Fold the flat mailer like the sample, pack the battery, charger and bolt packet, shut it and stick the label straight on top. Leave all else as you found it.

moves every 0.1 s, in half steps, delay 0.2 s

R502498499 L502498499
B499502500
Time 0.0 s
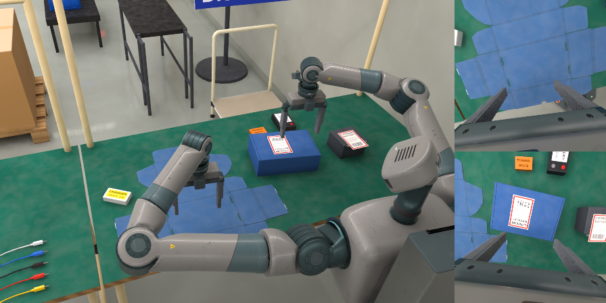C540 R578726548500600500597500523128e661672534 L486746470500600500597500524128e455701395

B496509500
B492518500
B487528500
B483537501
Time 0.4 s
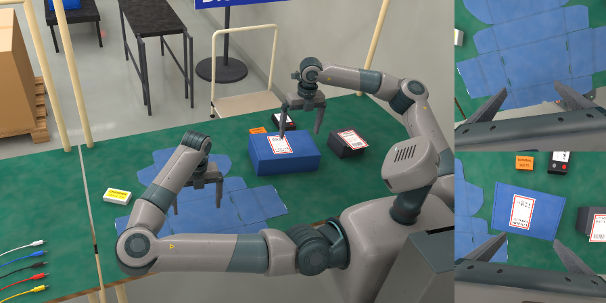C540 R576726547500600499597500523128e657672532 L483746469500600500597500524128e452701392

B480545501
B477551501
B475557500
B473561500
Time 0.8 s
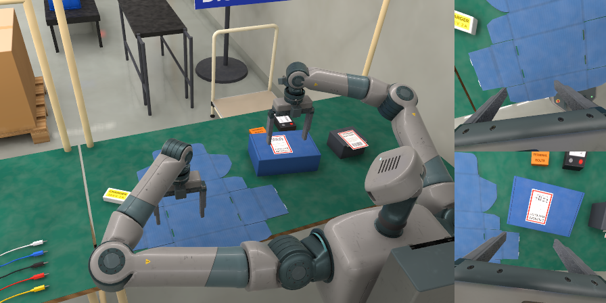C540 R559726534500600500597500524128e642672520 L468746456500600500597500524128e437701380

B472564501
R503498498 B470565501
B470566501
B471565501
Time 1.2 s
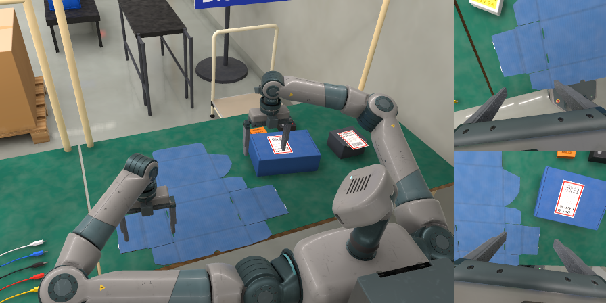C540 R537726517500600500597500524128e619672503 L445746438500600500597500524128e414701363

B472562501
B474558501
B476553501
B479547501
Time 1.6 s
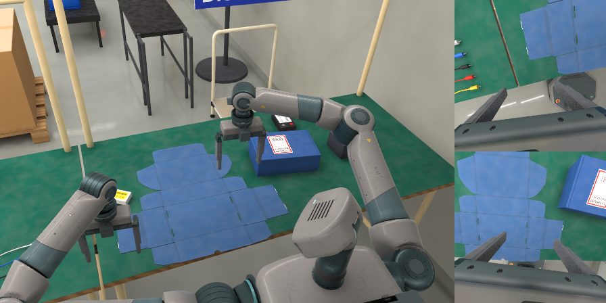C540 R514726499500600500597500524128e597672485 L422746421500600500597500524128e392701345

B483539500
B487530500
B490521500
B494512500
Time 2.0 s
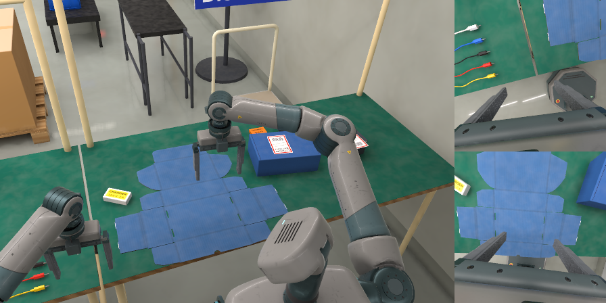C540 R499726488501600500597499524128e583672474 L408746409500600500597500524128e378700334

hold
hold
hold
hold
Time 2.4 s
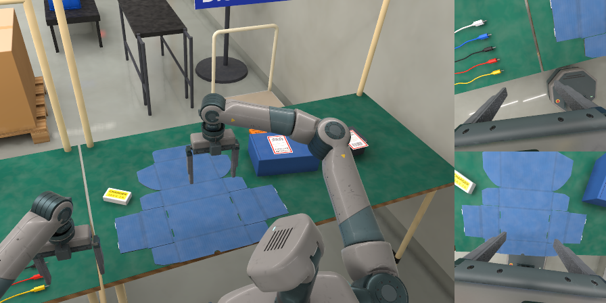C540 R497726486500600500597500524128e580672472 L406746407500600500597500524128e375700331

L500498496
hold
hold
hold
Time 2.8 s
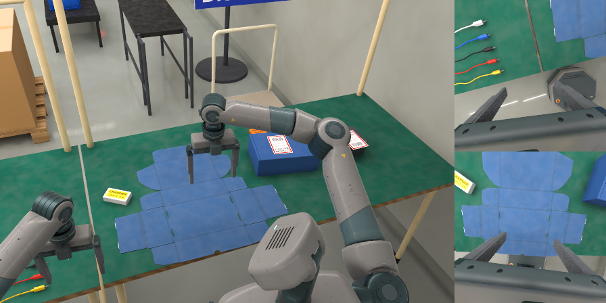C540 R497726486500600500597500524128e580672472 L405746407500600500597500524128e375701331

E499500
E484497
E456491
E420484
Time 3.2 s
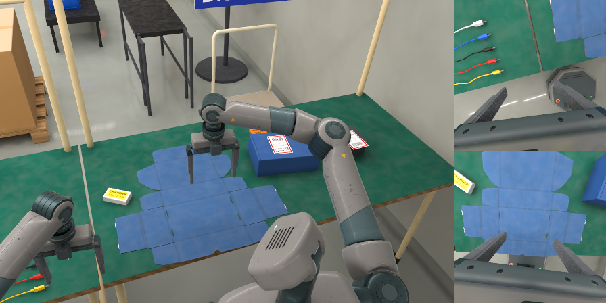C540 R497726486500600500597500524128e580672472 L406746407500600500597500524128e375701331

E390479
E373476
E373476
E392479
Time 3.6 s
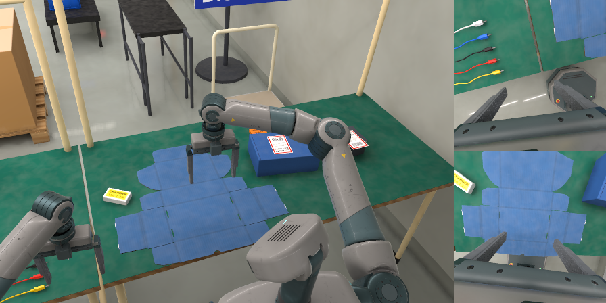C540 R497726486500600500597500524128e580672472 L406746407500600500597500524128e375701331

E426485
hold
hold
hold
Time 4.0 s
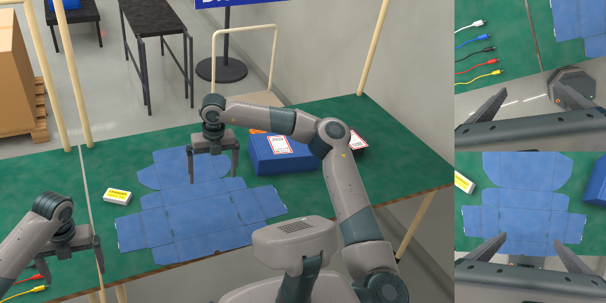C540 R497726486500600500597500524128e580672472 L406746407500600500597500524128e375701331

hold
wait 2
R539524488499498502484 L533506522501498498487e501474527
R574550479499496504469 L566516546501496498474e500456558
R607574474498494506500 L595522568501496496500
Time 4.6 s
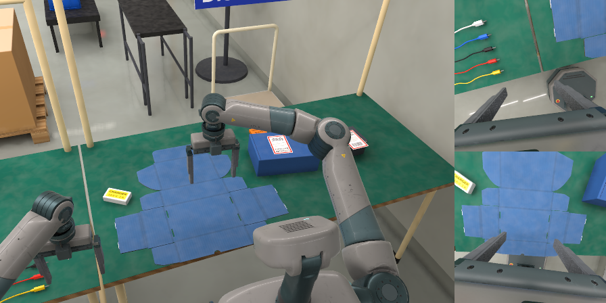C540 R497726486500600500597500524128e581672472 L406746407500600500597500524128e375700332

R622582472498494506484 L607524578501496496487
R621584468498494506500 L609526579504496495500e515436610
R620584465498494506485 L607528576504496495487e517446615
R620582465496494505500 L607528576504496495500e524450621
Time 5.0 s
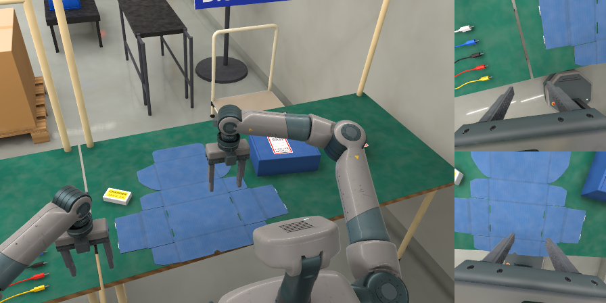C540 R512737483497600500596503527081e601679476 L419749417501600500596499526089e376689346

R621584468496494505484 L609526579504496495487e531450625
R621584468496494505500 L608526581502494494500e537452627
R615580468496494505500 L608526581502494492487e543456627
R586556476 L609526579
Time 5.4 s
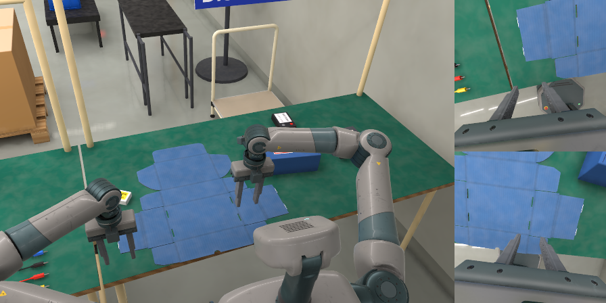C540 R531750478494600499595506530050e622689475 L435754429503600501596496529063e380681365

R548532484 L603526575504496495500
L574518554
L543510531503498497500
hold
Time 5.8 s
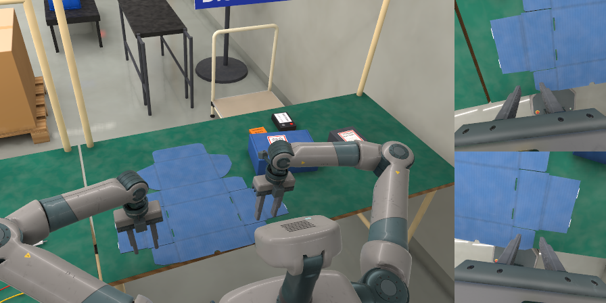C540 R544759474492600498594508532050e634694473 L452758442506600501595494531050e388676384

hold
hold
hold
hold
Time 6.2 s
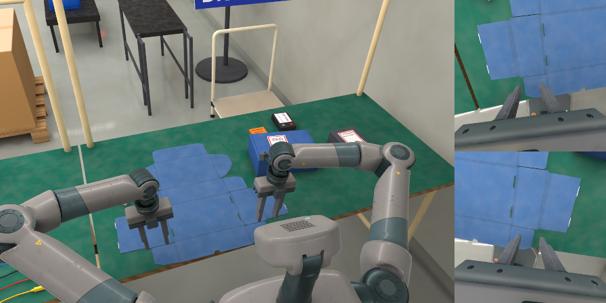C540 R544759474492600497594508532050e634694473 L455759444507600502595492531050e389676386

hold
R502498499
L499496496
R502496499
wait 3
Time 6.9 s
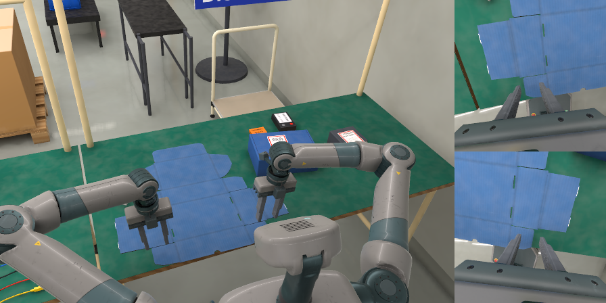C540 R544759474492600497594508532050e634694473 L455759444507600502595492531050e389676386

hold
R498532485 L505532491
R494562476502502501500 L506562485
R495576474 L507574483e497530518
R495562482 L507562490
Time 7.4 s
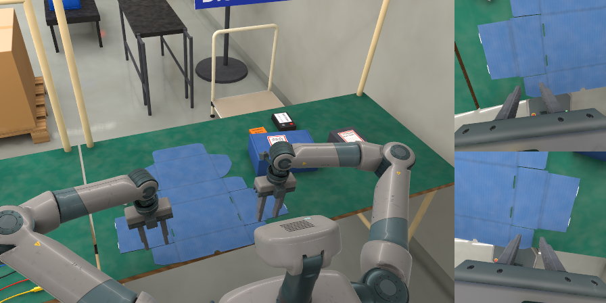C540 R544760474492600497594508532050e634694473 L455760444507600503595492531050e389676386

R496536491 L505536495
hold
hold
R499510496498500501500
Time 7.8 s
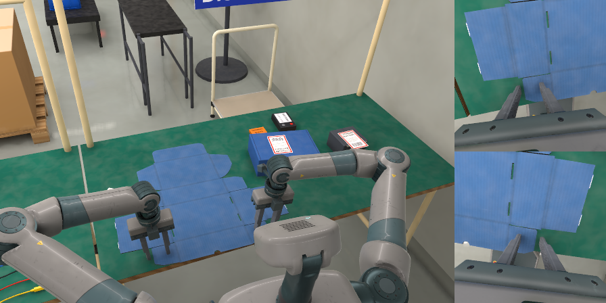C540 R543770471493600498595508531050e633699474 L456770442507600502595492532050e388680388

hold
hold
R493510494e496504501 L508508500
R488508492 L514506502
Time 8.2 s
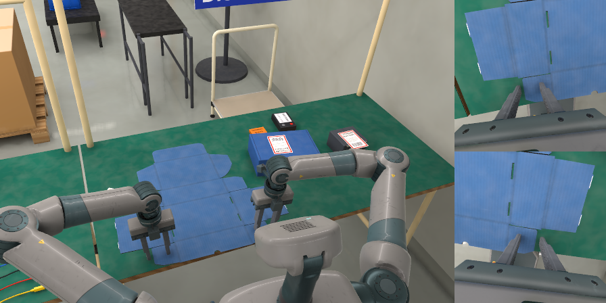C540 R543770471493600499595507531050e632699475 L456770442506600502595494531050e389679389

R482506489 L520504504
R479504488 L526502505
R477504487 L526502505
R480502490 L522500504
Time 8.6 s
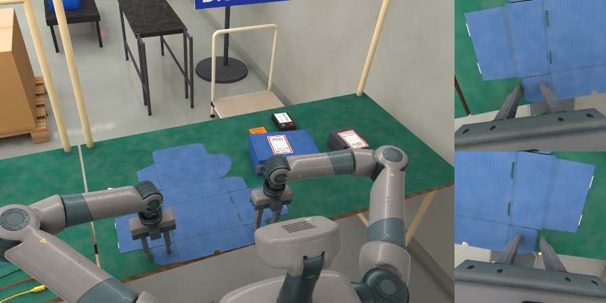C540 R542770471495600499595505531051e631698475 L456770442505600502595495531052e389679390

R486498492 L514496502
R490494493 L512492501
R490488493 L510488501
R491484493 L510482501
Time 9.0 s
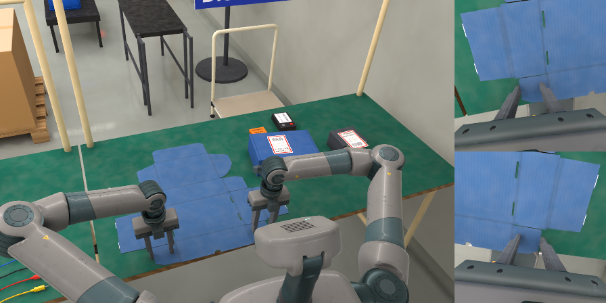C540 R541770470495600499595505531052e629698476 L458770443505600502595495532052e391679392

R491478495 L510476501
R491474495 L510474501
R491468495498500508500 L512468501502502492500
R487462494 L514462502
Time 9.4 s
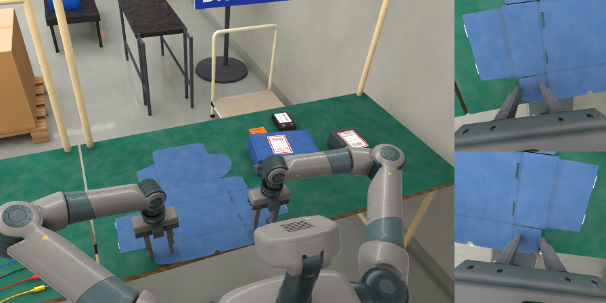C540 R540768470494600498595506531052e629697475 L458768443505600502595494532052e390678391

R481456493498500508500 L520456504502500492500e501482490
R476452491498500508500 L527450508504500493500
R466448486 L537448510
R455448483e468468503 L546446513
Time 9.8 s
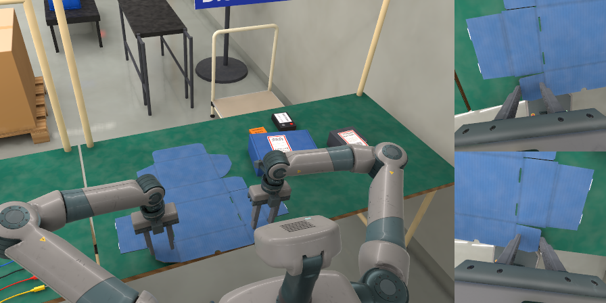C540 R540763469493600498595507531051e629695475 L459763443507600502595493531051e390676389

R443450480498500506500 L557450518502500494500
R434456477497500510500 L567456521503500490500
R424466474495500519500 L575466523505500481500
R418478473489500530500 L582478525511500470500
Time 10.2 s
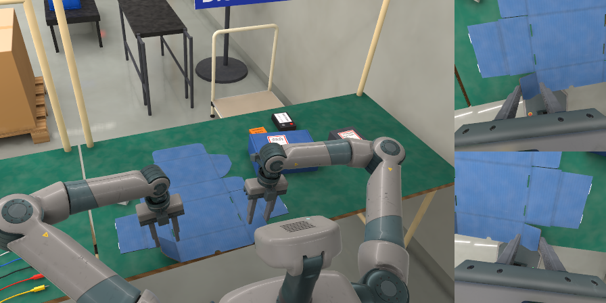C540 R534755468492600497595509531051e625690475 L464755445508600503595491531051e394671391

R416498472487498540500 L584496526513500462500e488532507
R418516473486498544500 L582514525514500458500e480550505
R428536475486500544500 L575534523514502456500e473564501
R441552479486500544500 L561552519514500456500e466578495
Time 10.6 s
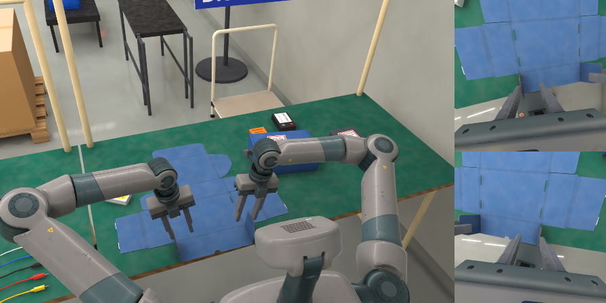C540 R523749464480598494593520530050e620690476 L476749449519598507593480531050e396670394

R454558485487500540500 L546558515513500460500
R470542487490500537500 L533542507512500464500
R484530489493500525500 L521528500509500476500
R493520494495500517500 L511518499505500483500
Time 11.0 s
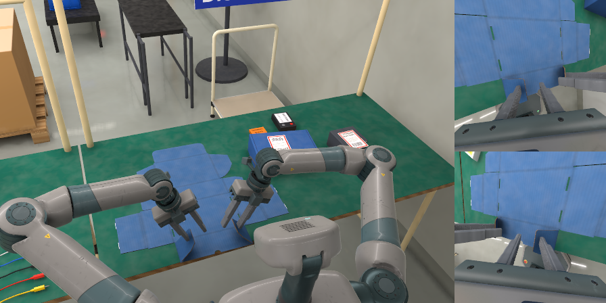C540 R512757461457589486585545528050e625706477 L487757453542589514585455528050e390683393

R497510497 L506512500
R499508498498500506500 L504508499502500494500
R501506498499500504500 L502506499501500496500
R501506498499500504500 L502506499501500496500
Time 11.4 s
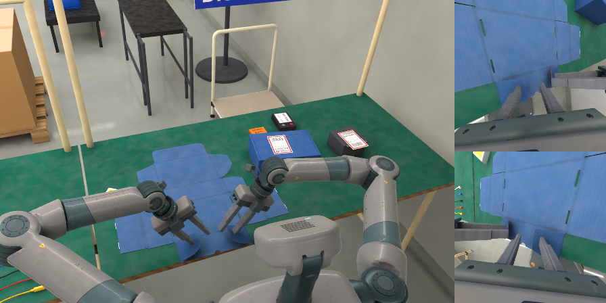C540 R510760460449584483580554526050e629711477 L489760453551584517580446527050e387688391

R501506498499500504500 L502506499501500496500
R501506498499500504500 L502506499501500496500
R501506498499500504500 L502506499503500497500
R501506498499500504500 L501506498503500497500
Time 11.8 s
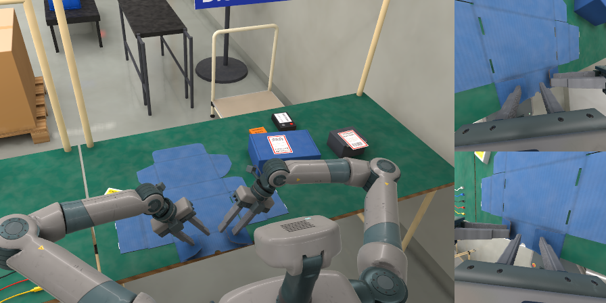C540 R510761460447583483579556526050e630713476 L489761453553583517579445526050e387690391

hold
hold
hold
hold
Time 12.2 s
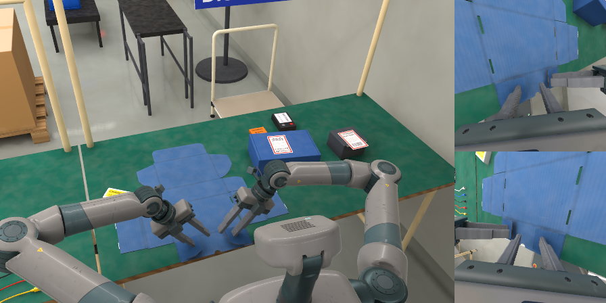C540 R510762460446582482578557526050e631714476 L489762453554582518578443525050e386691390

R527462508503500488500e500454500 L477460492494500513500e502502501
R553424519509498476500 L452422484490498526500e514430487
R583396530515498463500 L424394474487498540500
R597396538517498455500 L406396471485498546500
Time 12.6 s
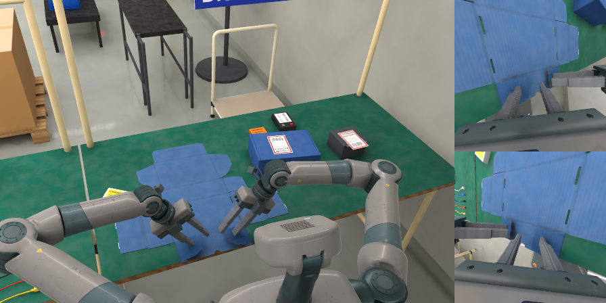C540 R513759461449585483580553526050e631709476 L486758452550585516580447527050e386690389

R595422562514500456500 L393424497485500546500
R575452594511500460500 L387456532487500540500
R546488623509500467500 L390488573489500530500e528476535
R522512641507500475500 L399512600492500523500e529494552
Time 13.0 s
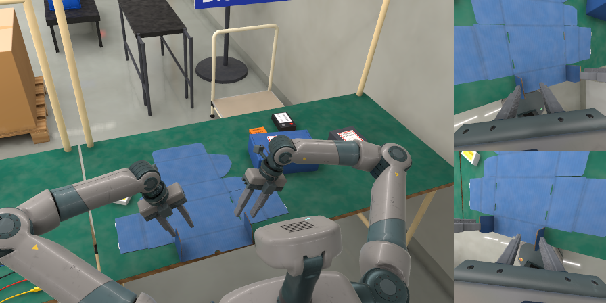C540 R525746467467594490589534530050e631696474 L473746450532594511589466530050e388677386

R506526647507500481500 L405526615493500519500e531506565
R499532649506500485500 L410532620495500517500e536512572
R497534651506500485500 L411534622498500516500e540514578
R496536653506500485500 L413534623498500516500
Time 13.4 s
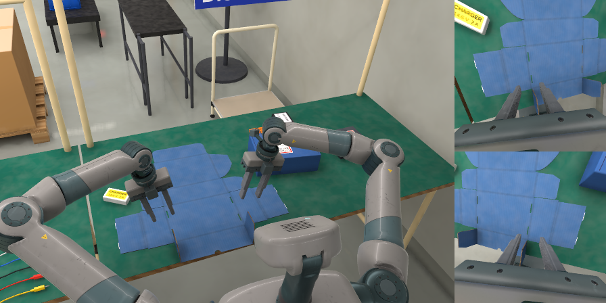C540 R529747489480598493593521531050e626693476 L457747465520598506593479531050e392675392

R496536653508500486500 L413534623498500516500
R496542646508500486500 L416540620498500516500
R490566618e410528516 L438564601498500514500
R483590582507502491500 L466590578
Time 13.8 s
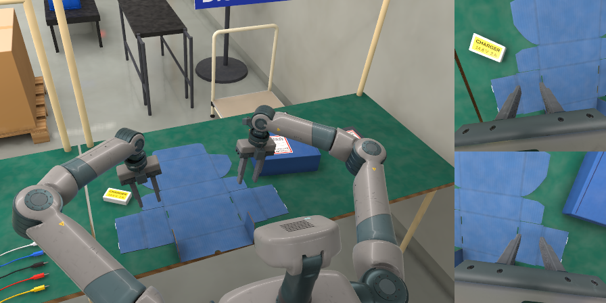C540 R528753516489599495594512532050e611696479 L442753487512599503594488532050e400679406

R481598545 L491596547e528548554
R484586518 L504584524e518540538
R491556504 L506554510
R496528499502500501500
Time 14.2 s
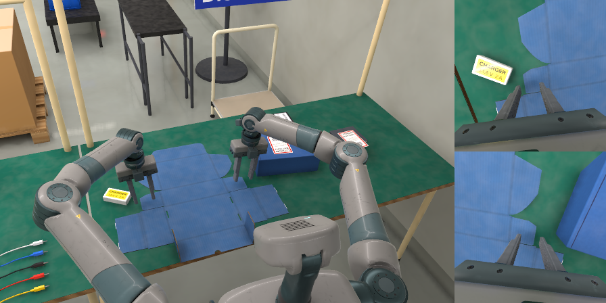C540 R526765526492600497595508532050e603700480 L437765496508600502594492532050e404684414

hold
hold
L502504499
hold
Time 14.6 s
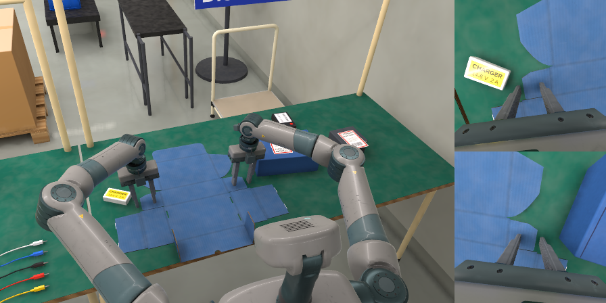C540 R525770526493600498595508532050e601703481 L438770497507600503594492532050e405687416

hold
R492506498 L508504502
R486506498 L513504506
R480506498 L518504509
R476506497 L521504512
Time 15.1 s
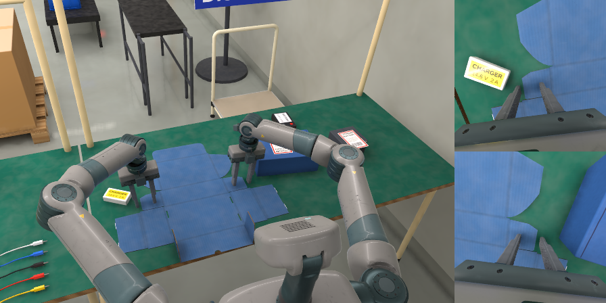C540 R525770526493600498595507532051e600703481 L438770497507600502595493532051e405687417

R476504495 L521502512501500498500
R480502496 L518502509
R487498496 L513498506
R488494497 L511492505
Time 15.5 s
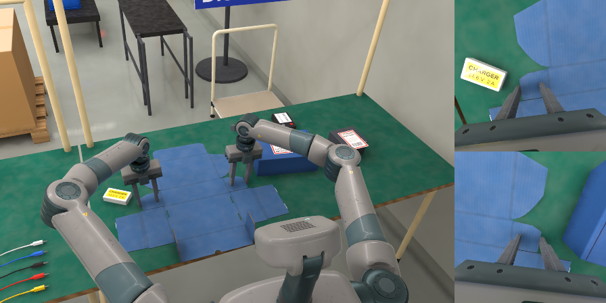C540 R522770526494600498595506531052e598703481 L440770498506600502594494533052e407687418

R489490495 L511488505
R491484493 L512482503
R492478492 L513476499
R492472492 L513472499
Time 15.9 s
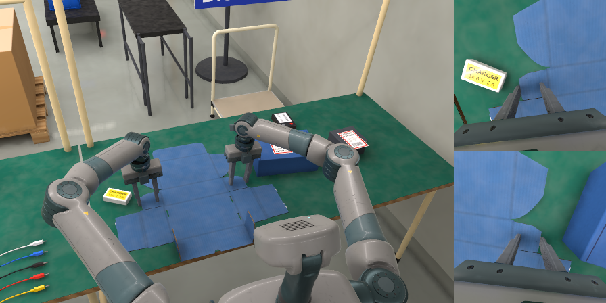C540 R522769527494600498595506531052e598702481 L440769499506600501594494532052e407686418

R490468493498498506500 L513466499504500495500
R488462492 L514462502
R482456491498498508500 L520456504502500492500
R474452489498500508500 L527452508e515482506
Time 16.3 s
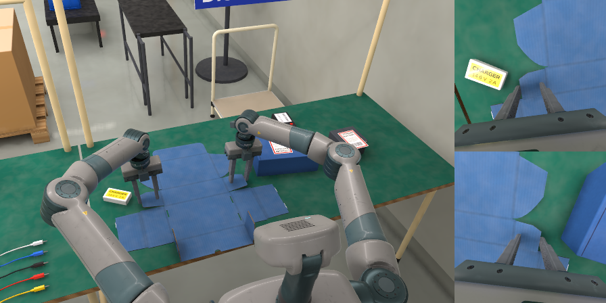C540 R522766526494600498595507532051e598701481 L440765499506600502594493532051e407685418

R465448486 L537446510
R455448481 L546446513
R444452478498498506500 L558450516504502495500
R434458475498498508500 L567458521504502493500
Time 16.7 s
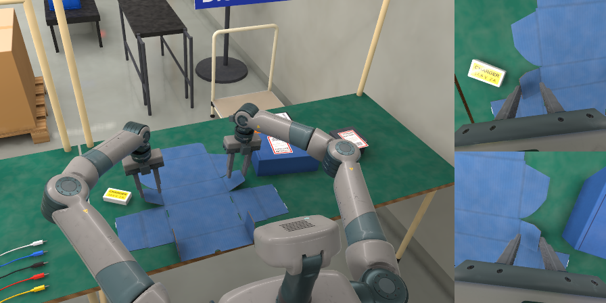C540 R518757525491600497595509531051e595697480 L444757500508600502594491532051e409681418

R425466471495498519500 L576466524507500481500
R419478469490500528500 L582478525510500472500e508516515
R418498468487500538500 L586496528513500462500e492534506
R418516468484500541500 L584514526514500458500e482548503
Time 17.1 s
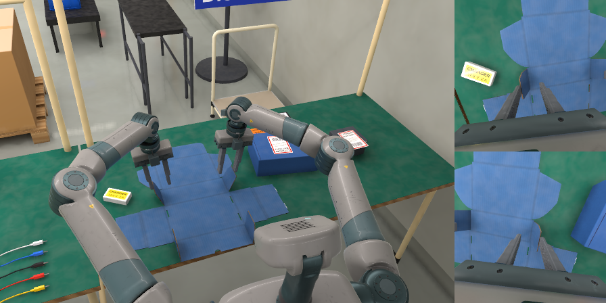C540 R509751522487599496594514532050e590694480 L453751503513599505594487532051e413679421

R427536471484500543500 L575536523514500456500e473564501
R440554477484500543500 L561552519514500456500
R455558483485500539500 L544560514513500460500
R470542487488500536500 L533542509512500466500
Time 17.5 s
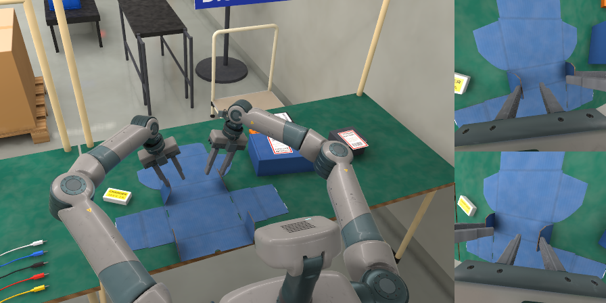C540 R496754518464593488588538530050e592703481 L466754507535593512588463530050e410687421

R484528489493500525500 L520528502509500476500
R494518492495500517500 L511518499506500485500
R497512495 L506512500503500490500
R499508498498500506500 L502508499502500494500
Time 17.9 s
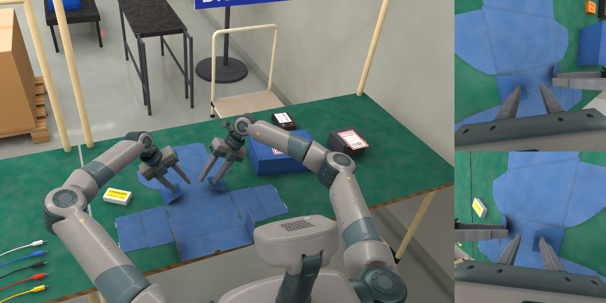C540 R492760516450585484581552527050e597713481 L470760509549585517581448527050e405696419

R501506498499500504500 L502506499502500494500
R501506498499500504500 L502506499
R501506498499500504500 L502506499501500496500
R501506498499500504500 L502506499501500496500
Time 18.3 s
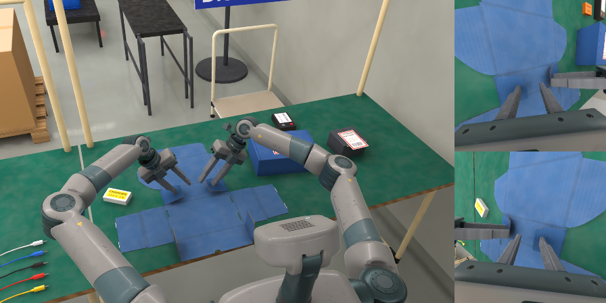C540 R492761516448584483579555527050e598714481 L470761509552584518579445527050e404697418

R501506498499500504500 L502504499
R502504499499500504500 L501504498501500496500
R502504499
L501502498
